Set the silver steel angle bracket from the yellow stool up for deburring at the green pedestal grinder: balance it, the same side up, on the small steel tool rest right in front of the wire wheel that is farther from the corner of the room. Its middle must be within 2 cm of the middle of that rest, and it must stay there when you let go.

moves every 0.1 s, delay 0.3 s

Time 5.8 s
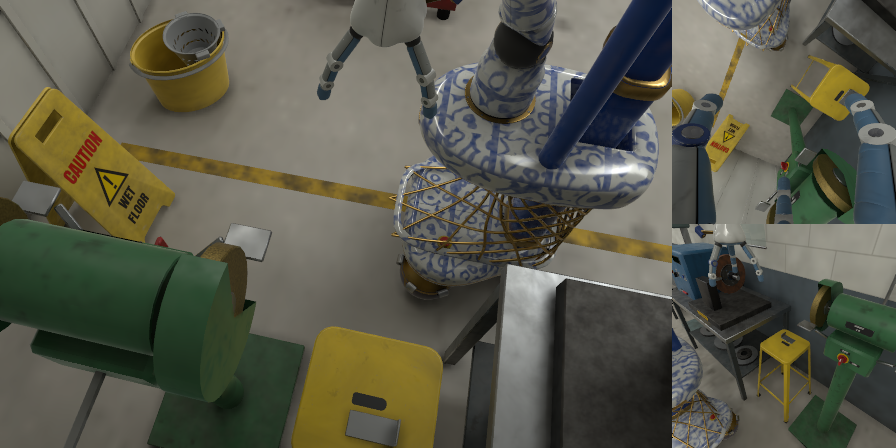C563 R515633372501600500479500402142t500418647i571541647m429541647e564612422

hold
R501504496500499500500t500506500i495497500m505497500
R503512490499497501500t500512500i490494500m510494500
R505520482499494502500t500511500i490494500m510494500
R507527476498491503500t500509499i491495499m509495499
R507534470497488504500t500506500i491495500m509495500
R508537468497485505500t500505500i490495500m510495500
R509538466496484506500t500506500i490494500m510494500
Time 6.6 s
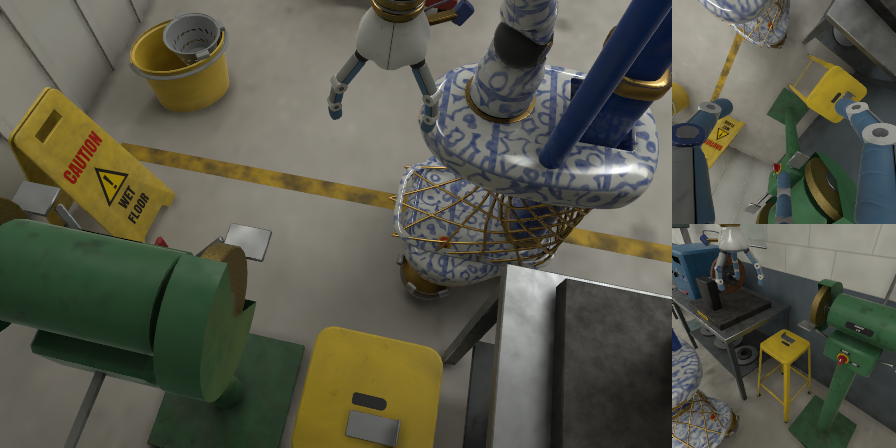C563 R517640367499600499485499401123t500430647i560535647m440535647e566611422

R509538466496483506500t500507500i490494500m510494500
R509536468496483506500t500508500i490494500m510494500
R508535469496483506500t500508500i490494500m510494500
R508534471496483506500t500508500i490494500m510494500
R508533471496483506500t500508500i490494500m510494500
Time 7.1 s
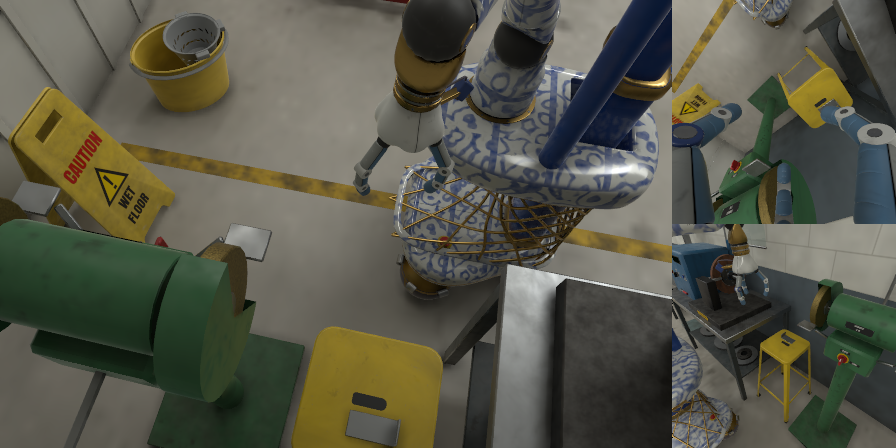C563 R521660349491599492514494401094t500440647i546526647m454526647e571610422

R508532471495483506500t500508500i489494500m511494500
R507532471495483506500t500511500i489494500m511494500
R507532472496483505500t500512500i489494500m511494500
R507532472496483505500t500512500i495497500m505497500
R507532472496483506500t500512500i495497500m505497500
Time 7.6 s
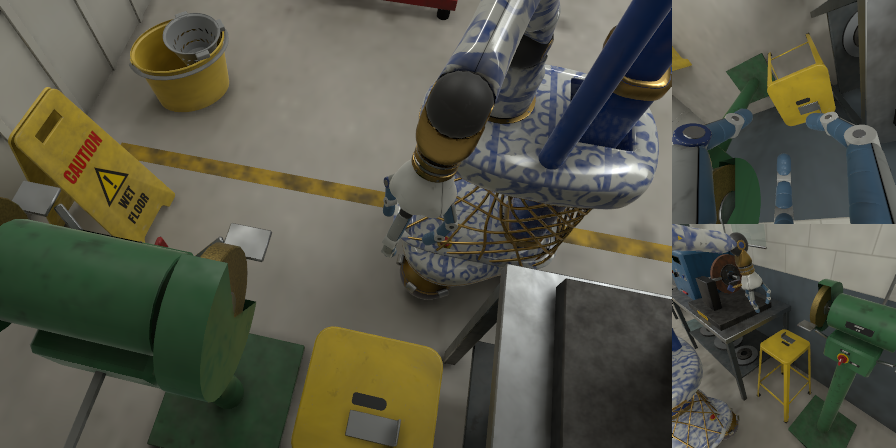C563 R526678333485597482544490411062t500453647i530518647m470518647e571611419

R507533472496483506500t500513500
R507533471496483506500t500503499i494496498m506496498
R507534471496483506500t500510496i484491493m516491493
R506535471496483506500t500502500i499499500m501499500
R506536470496483506500t500507499i495497498m505497498
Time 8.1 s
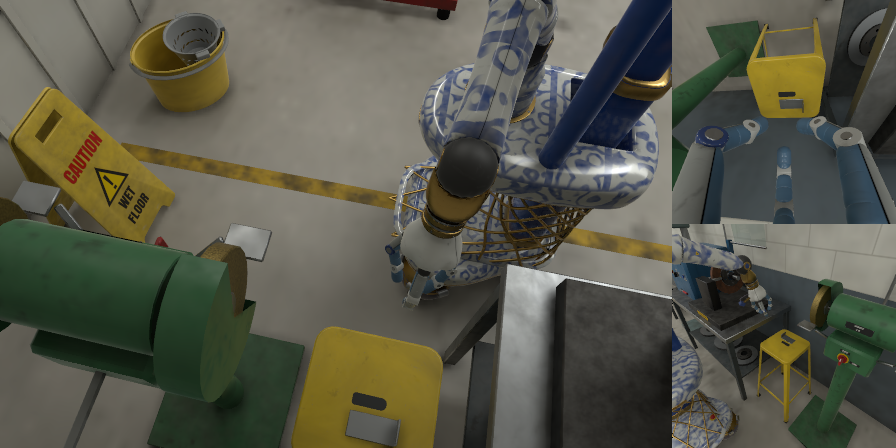C563 R530696318484594471571490430035t500473647i521512647m479512647e568615412

R505538469495483506500t500498502i508505503m492505503e491520477
R504541468495483506500t500499501
R502542469496484506500
R500543470496485505500
R499543471497487504500
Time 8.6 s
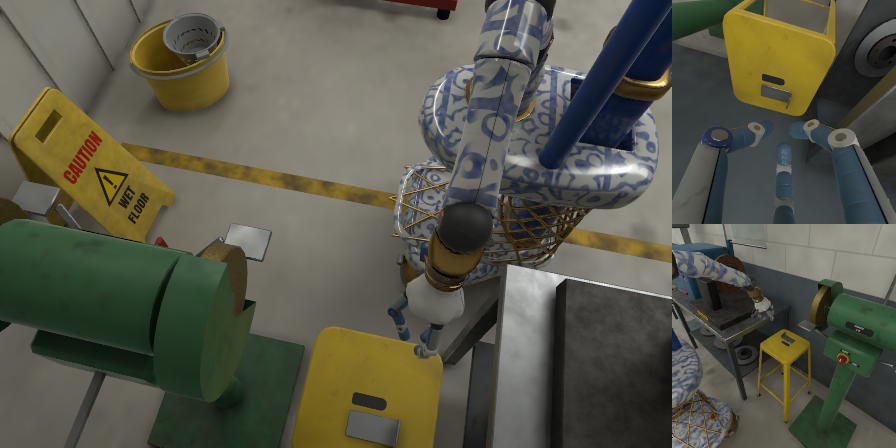C563 R534716302486590459590494456024t500477646i516509645m484509645e563624401

R497542473497490504500
R497537476498493503500
R497531481
R497524486
R497517490
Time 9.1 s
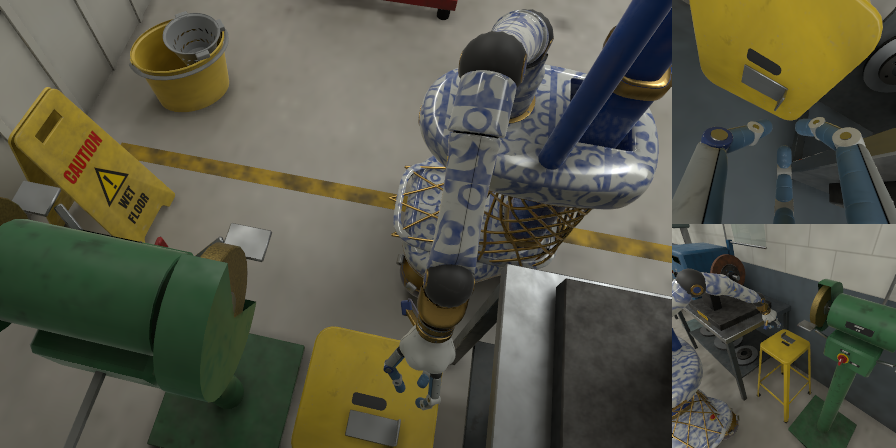C563 R535739286490587452598500478031t500476647i520512646m480512646e556642387

R498510494
R499504498499500500500
hold
hold
hold
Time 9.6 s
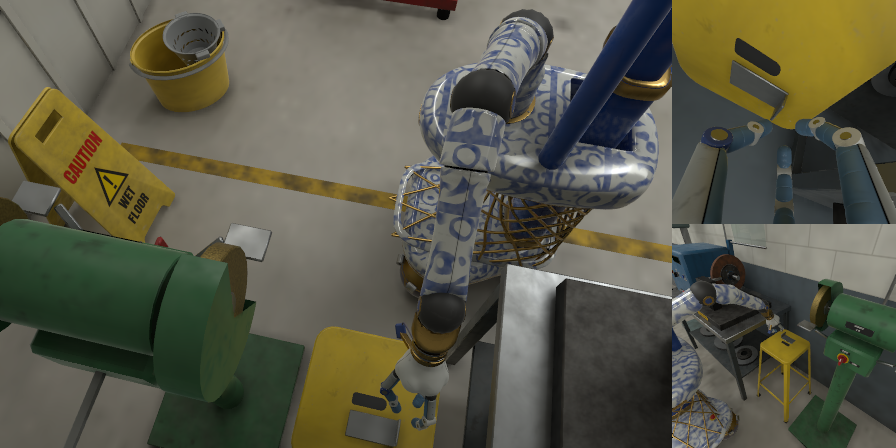C563 R534749280490587452598500480031t500476647i520512646m480512646e555654380

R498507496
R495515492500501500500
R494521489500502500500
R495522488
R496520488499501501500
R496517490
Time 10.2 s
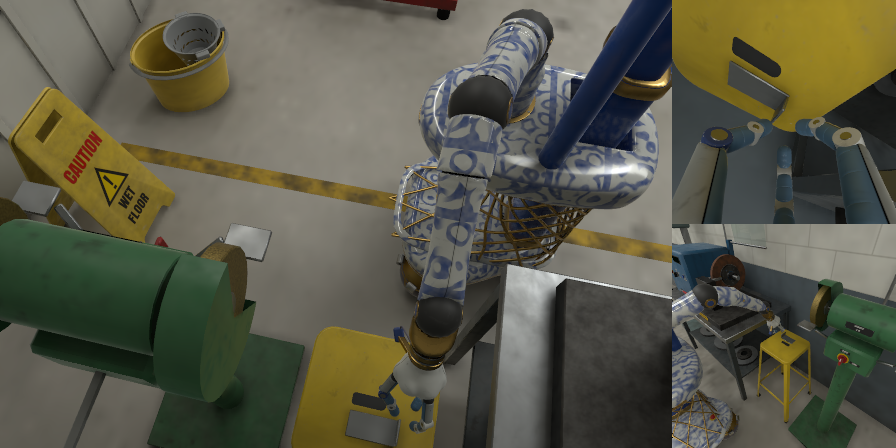C563 R533752279490587451598500479031t500476647i520512646m480512646e554658379

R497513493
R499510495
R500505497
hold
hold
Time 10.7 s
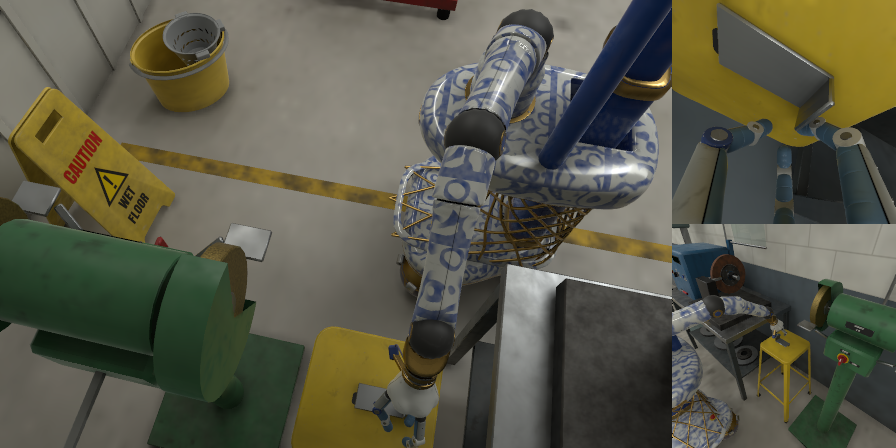C563 R531762273489587451597500477032t500476647i520512646m480512646e555671374

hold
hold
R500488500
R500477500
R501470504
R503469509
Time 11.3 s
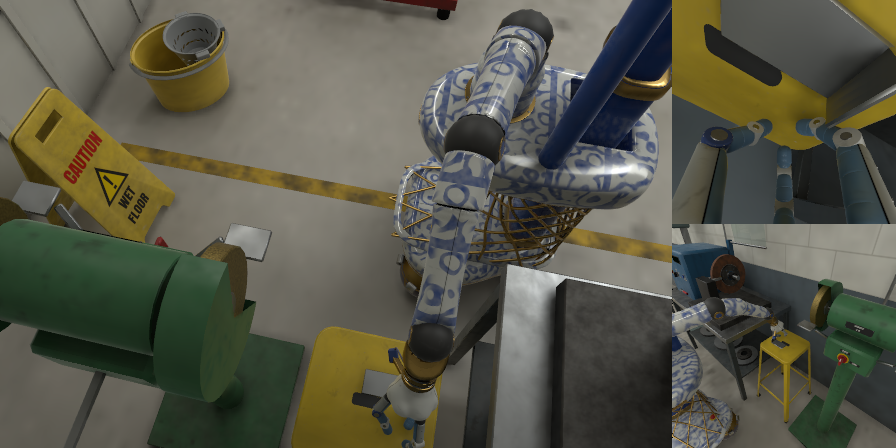C563 R531764272488586451597500477032t500476647i520512646m480512646e555673374

R508477520
R512490529501500499500
R514497534
R513501534
R512509530501499499500
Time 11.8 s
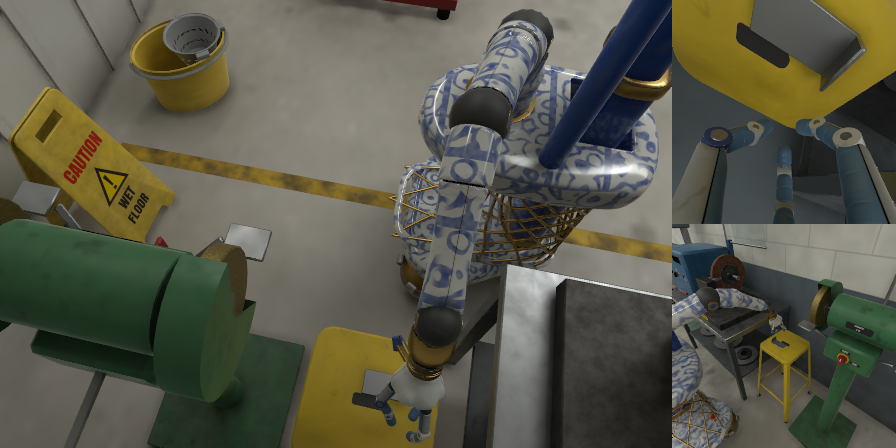C563 R532750276488586451597501477032t500476647i520512646m480512646e555658378

R509518522
R505524511
R502525502
R500521498
R500515498
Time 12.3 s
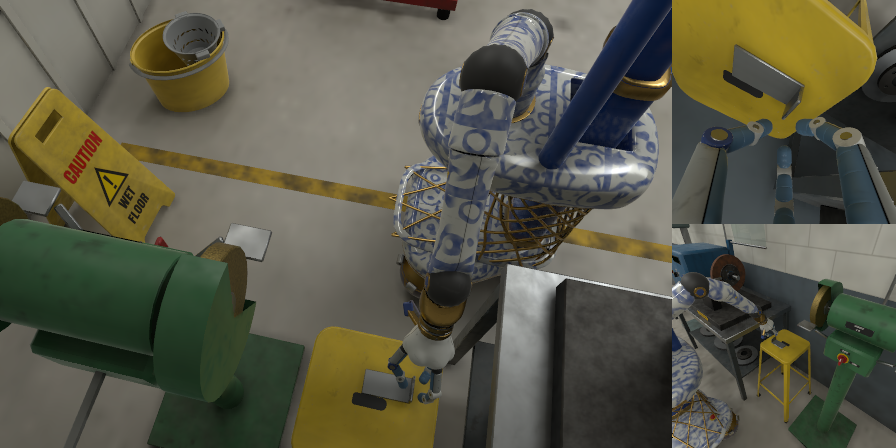C563 R538753293489587451598500478032t500476647i520512646m480512646e557645384

R500508499
hold
hold
hold
R499503499t500505500i496497500m504498500
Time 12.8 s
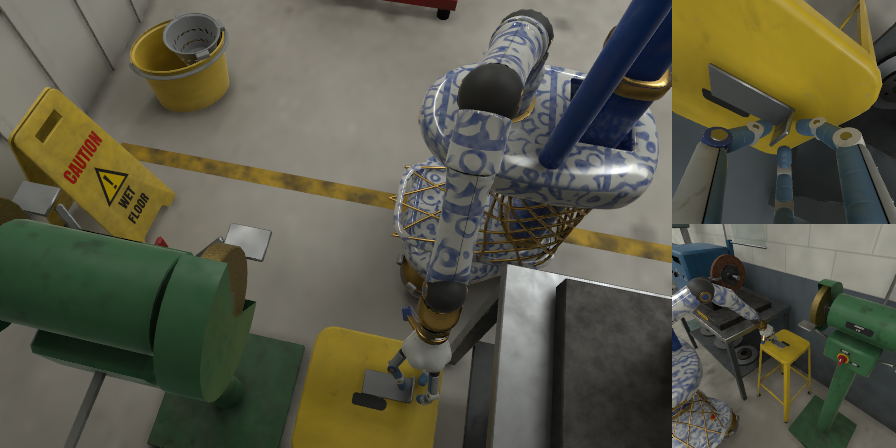C563 R539763292490587452598500478032t500476647i520512646m480512646e557651381

R499505497499500501500
R500504497t500505500i496497500m504497500
Rt500505500i496498500m504497500
Rt500505500i496498500m504497500
Rt500505500i496498500m504498500
Rt500505500i496497500m504498500
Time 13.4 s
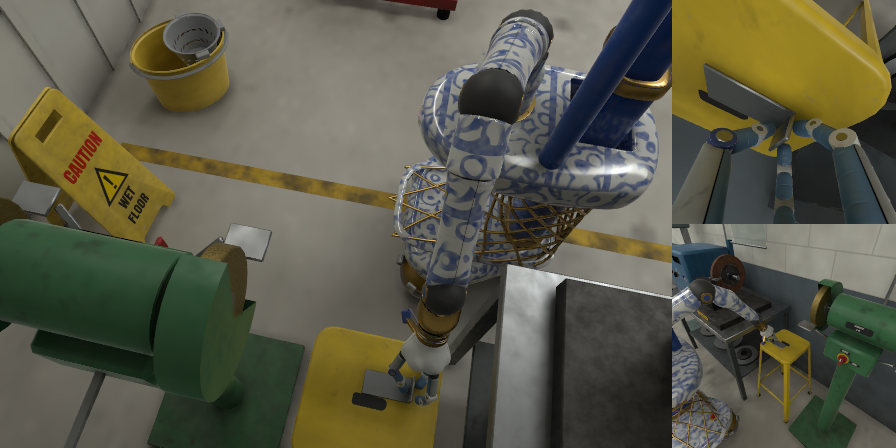C563 R539765292489586451598500478023t500481647i517510647m483510646e558653380

Rt500499500i496497500m504498500
Rt500499500i495497500m504497500
Ri495497500m504497500
Ri495497500m505497500
Ri500500499m505497500
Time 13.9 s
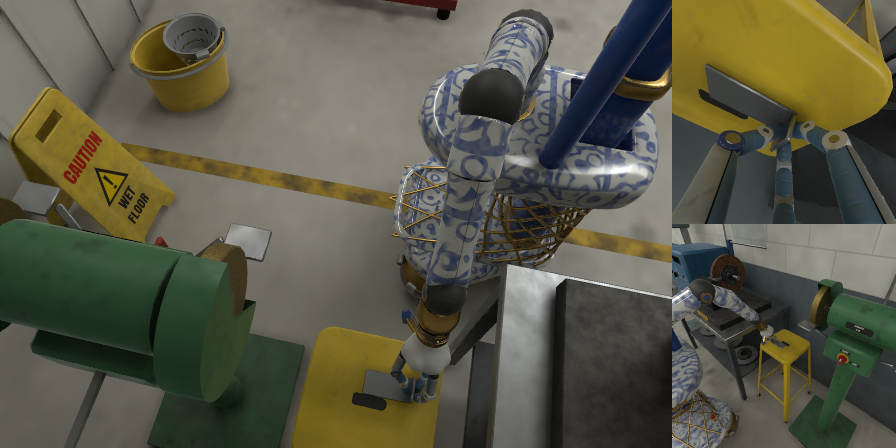C563 R539764292489586451598500478011t500487647i512506647m489507647e558653380

Rt500502499i497498498m502499498
Rt500511494i486492491m512493491
Rt500520489i476486482m523487481
Rt500525484i471483474m528483474
Rt500524486m528484476
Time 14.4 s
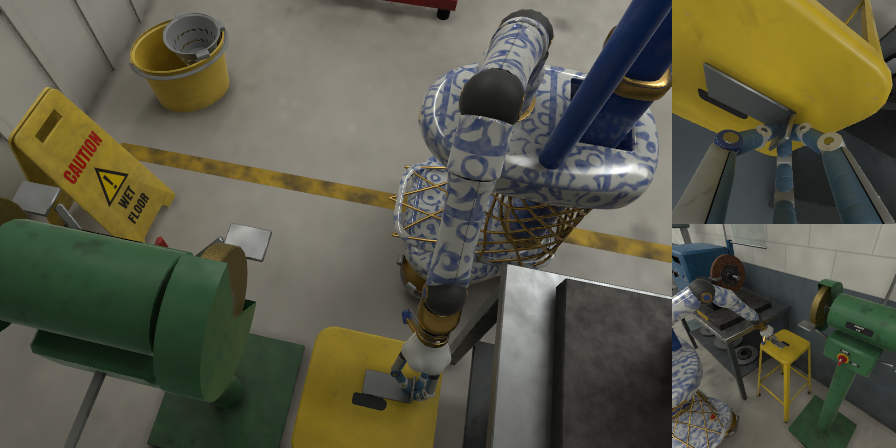C563 R539765292489586451598500478003t500486646i506504646m494504646e558653379

Ri472484475m527484476
hold
R500498501
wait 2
R500499500
hold
R500495501t500523485
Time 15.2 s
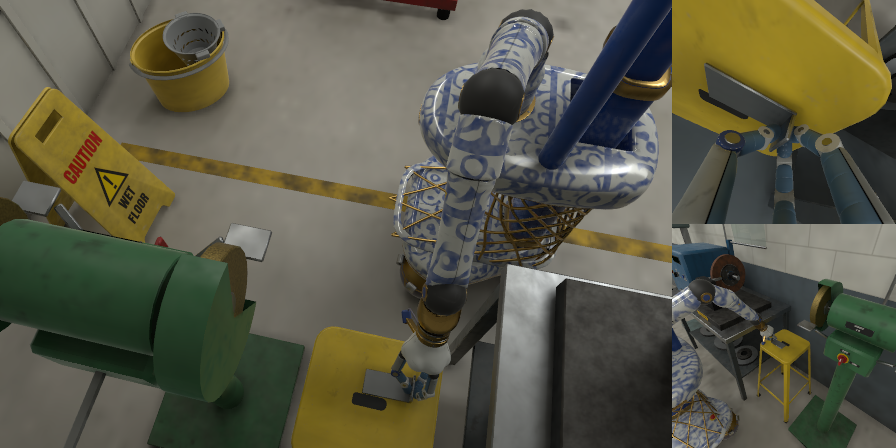C563 R539764292489586451598500478000t500488646i505503645m495504645e558653380

R499488502
R499479503
R498470504
R497459506
R496451509e503468521
R494447513501500501500e504467524
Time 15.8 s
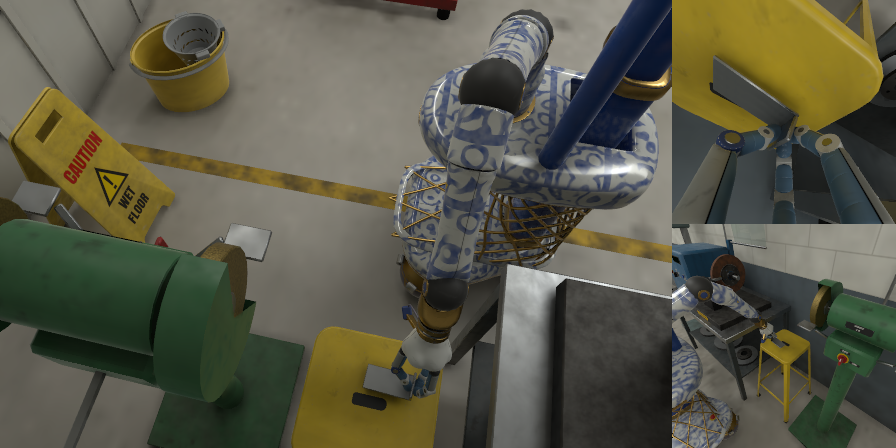C563 R538758292489586451598500478000t500488646i504504645m495503645e557649382

R493446516
R491446519501499501500
R490448521501499502500
R489449523501499502500
R489450524501499501500
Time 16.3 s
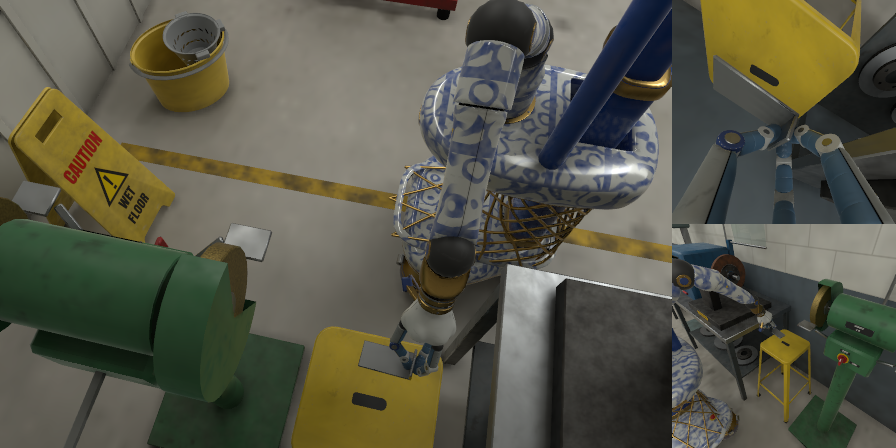C563 R535732299488586451598501478000t500488646i504504645m494503645e558633394

R488450525501499501500
R488451526501499501500
R488451526501499501500
R488451525501499502500
R486451525501499502500
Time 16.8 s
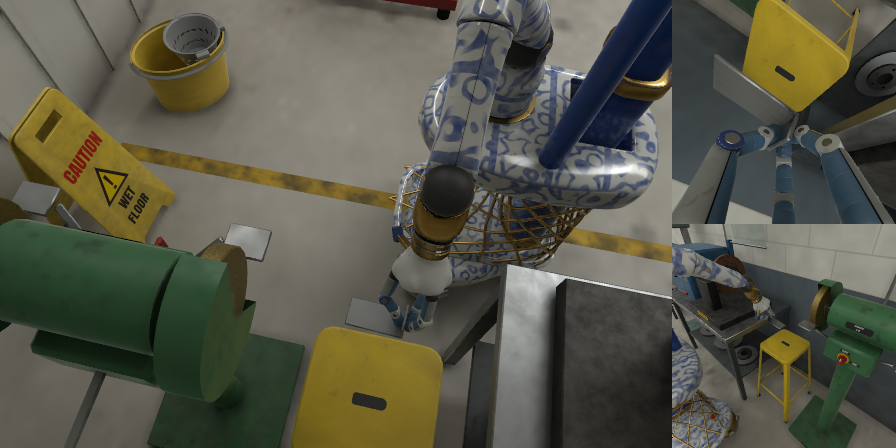C563 R529705311486586451598504480000t500488646i504504645m494503645e559619412

R484452526501499501500
R477455525501499501500
R470460524501499501500
R462469522501499501500
R455478520
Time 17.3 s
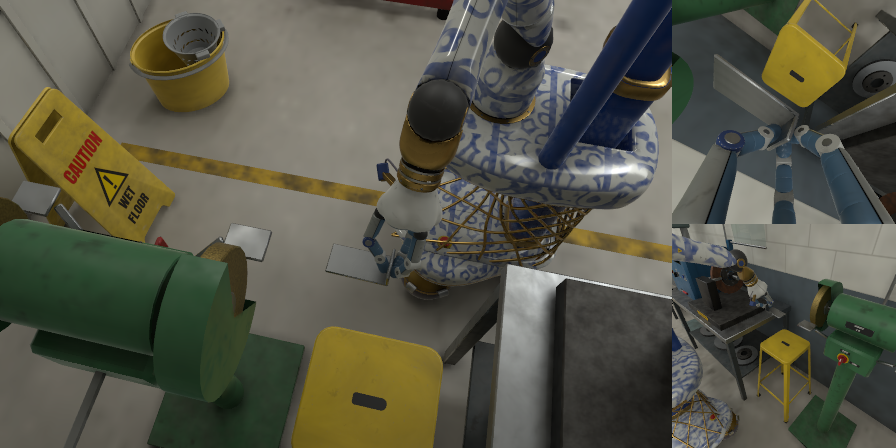C563 R520679324485586452598507482000t500488646i504504645m494503645e564611427

R455488515
R459495511
R467500507
R475501505500500501500e488508494
R485500503e494504495
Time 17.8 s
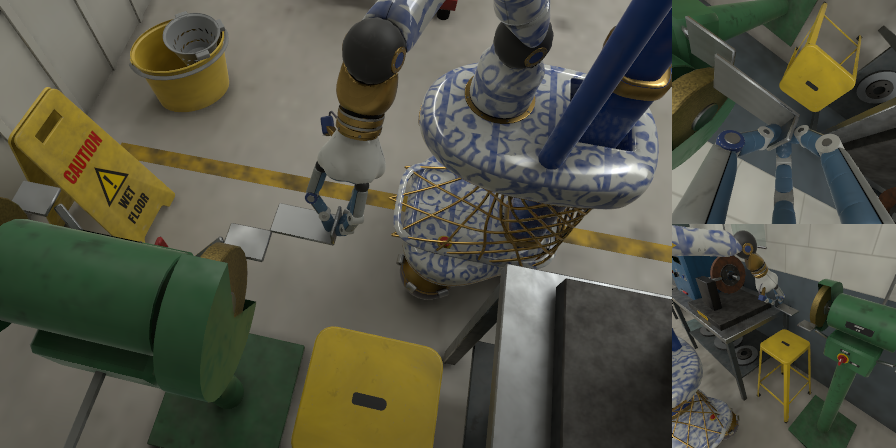C563 R499667334485587452598508483000t500488646i504504645m494503645e557613430

R494499501
hold
hold
hold
R492502499501500501500
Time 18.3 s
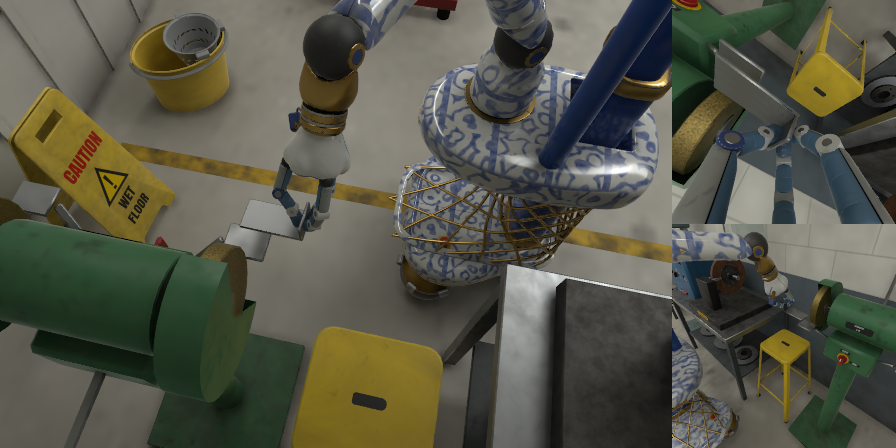C563 R489667335485587452598508483000t500488646i504504645m494503645e551616428

R484506498501499501500
R480508497501498501500
R480508498
R482509497500499501500
R485511498
R490511499
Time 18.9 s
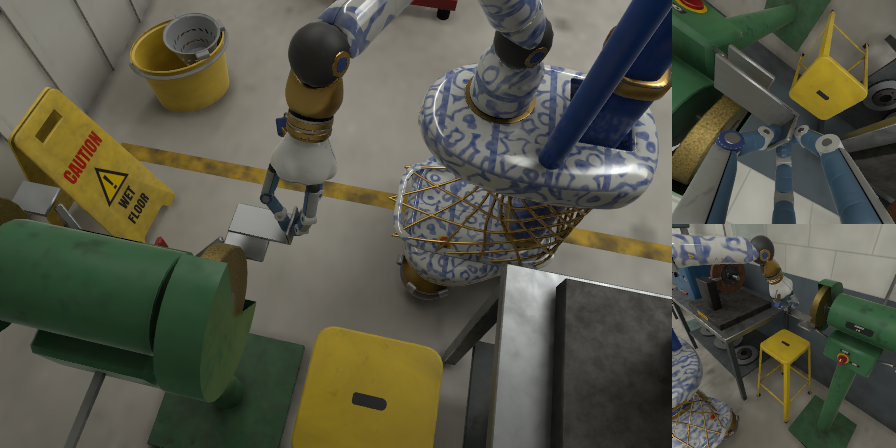C563 R484670335485587453598509485000t500488646i504504645m494503645e546620426

R494511499
R496510500
R498509500
R500506500
R501504500
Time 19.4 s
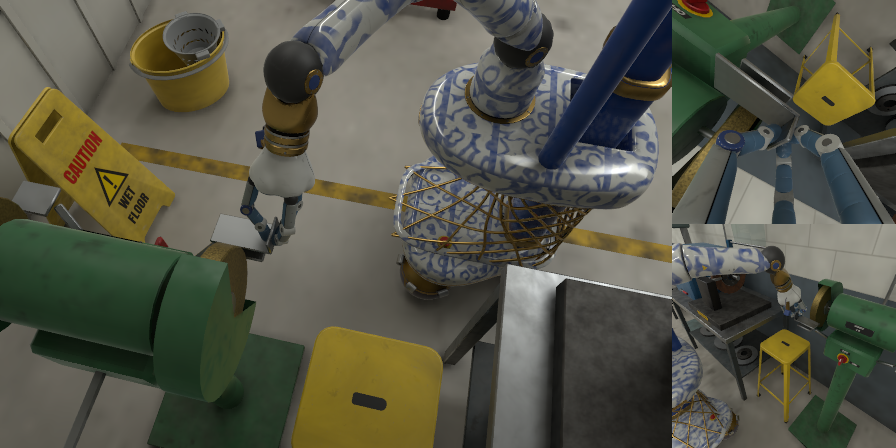C563 R477676333485587453599509486000t500488646i504504645m494503645e541625423

hold
R500500501
hold
hold
R500501500t500512494i485490490m515491490
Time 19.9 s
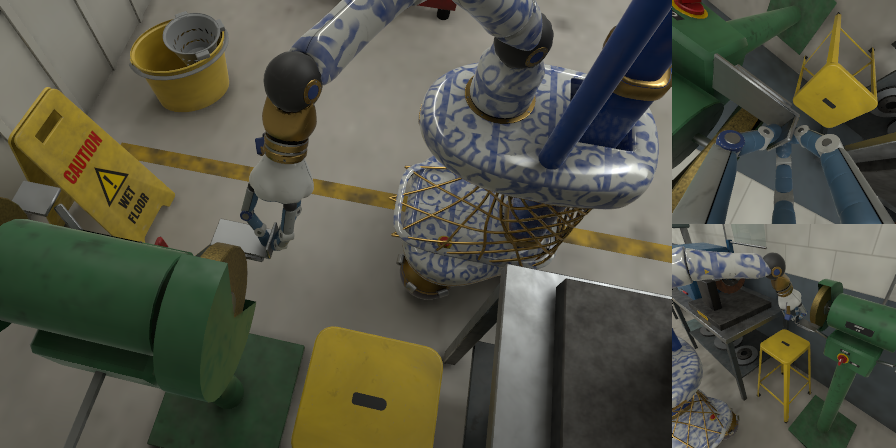C563 R476679333485587453598510486000t500488646i504504645m494503645e540625423

Rt500501500i499500500m501500500
Rt500499500i501500500m499500500
Rt500499499i501501499m499501499
Rt500498499i502500499m499500499
Rt500498499i502501499m499501499
Rt500491500i512505500m491505500
Rt500486501i520509501m486508501
Rt500482501i521510501m482510501
Rt500488501i514507501m487508501
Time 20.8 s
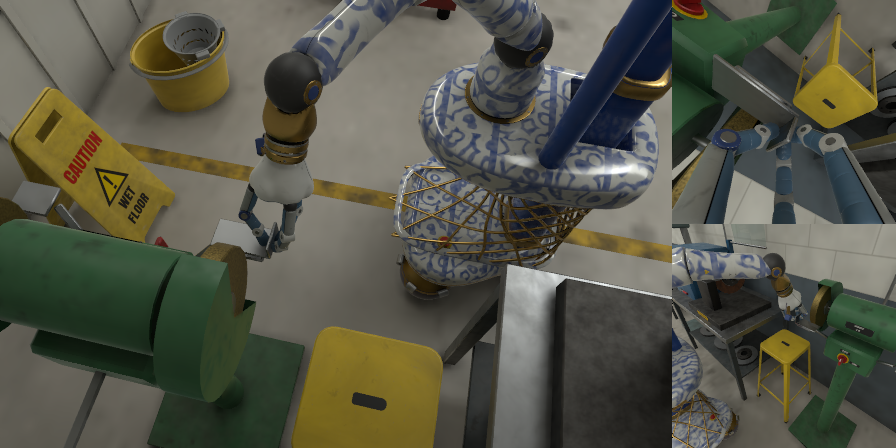C563 R476680333484587453598510486007t500485645i506506645m491505645e540625423

Rt500495500
Ri502501500
R501495502t500501500m498501500
R502488506
R504478511
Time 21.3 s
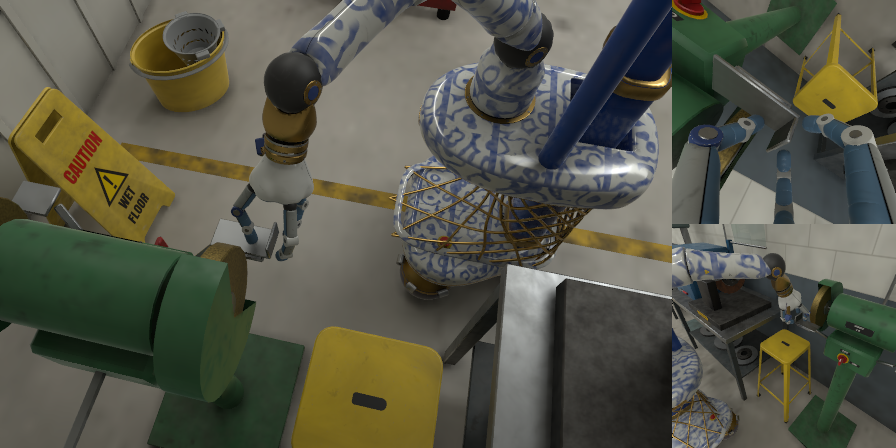C563 R476680333484587453598510486049t500466647i528516646m473516647e540625423

R505468516i500500501
R507461519
R508458521
R507460520
R506467516
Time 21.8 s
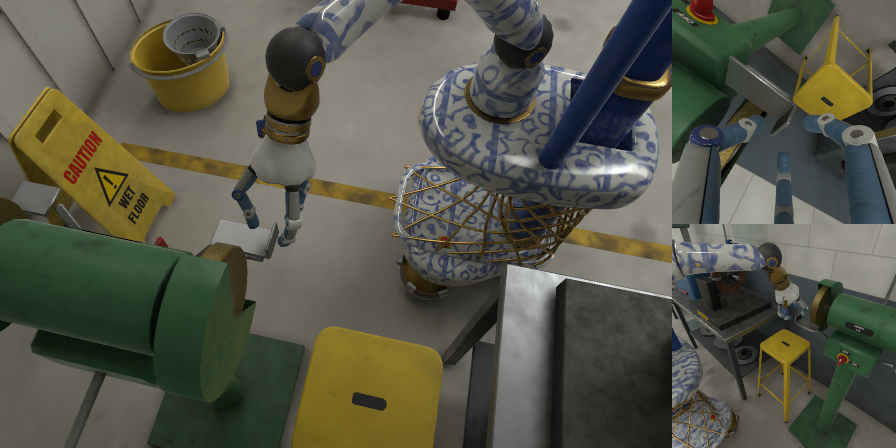C563 R477671337484587453598510486050t500467647i529517646m471517647e543622426

R504479510
hold
R500498501
hold
R500500500
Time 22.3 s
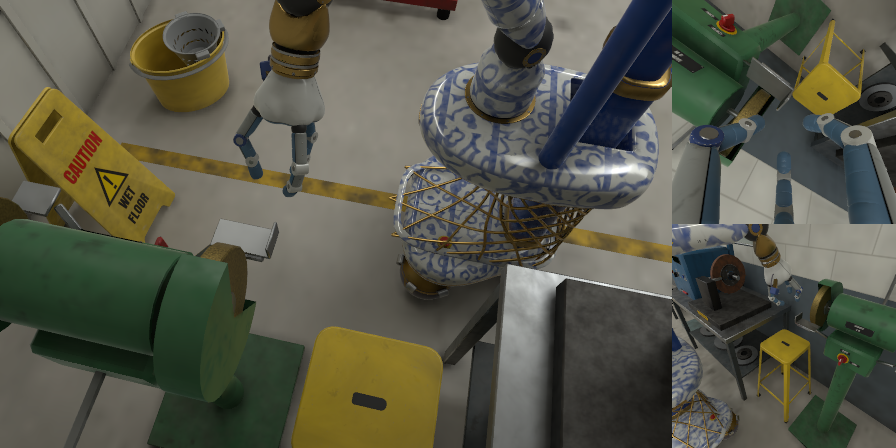C563 R480652346484587453598510486050t500467647i529517647m471517647e548618431

hold
hold
R500501500
hold
hold
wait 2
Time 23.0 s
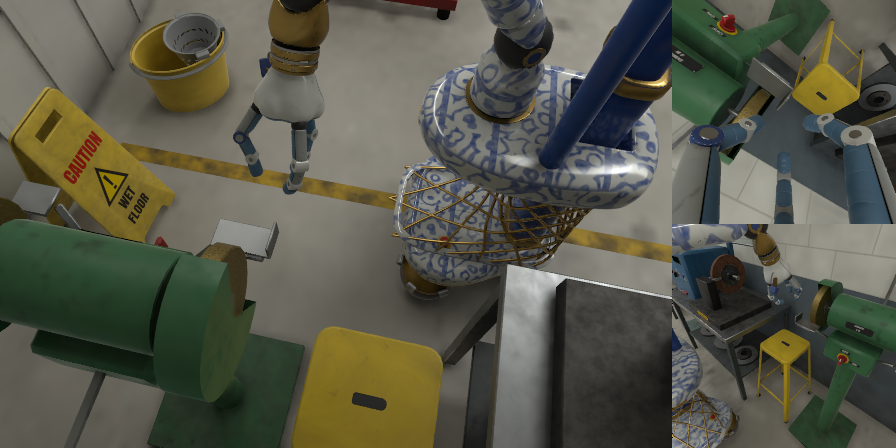C563 R480652347484587453598510486050t500467647i529517647m471517647e548618430

hold
hold
hold
hold
hold
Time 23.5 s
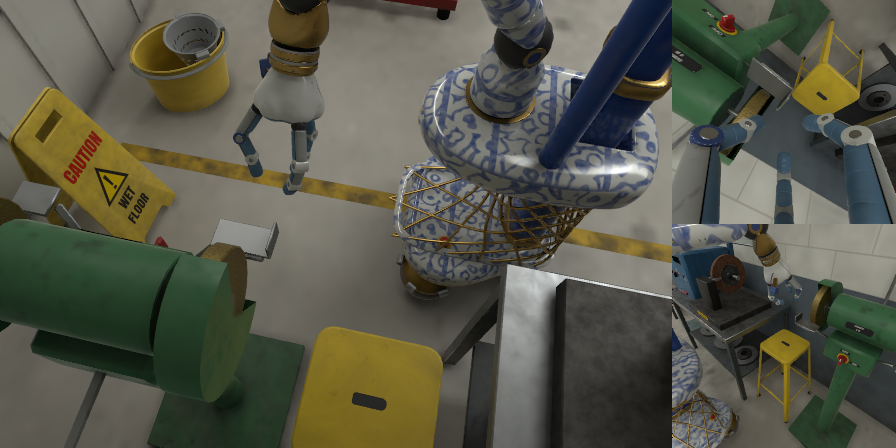C563 R480652347484587453598510486050t500467647i529517647m471517647e548618430

hold
hold
hold
hold
hold
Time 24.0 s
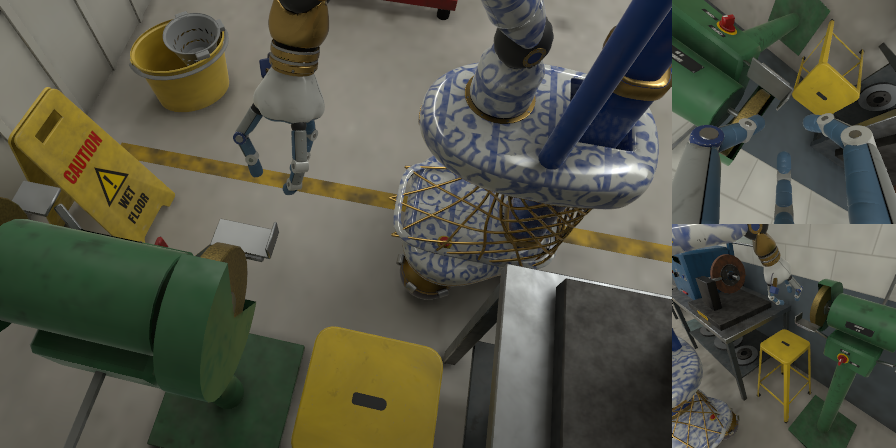C563 R480652347484587453598510486050t500467647i529517647m471517647e548618430

done
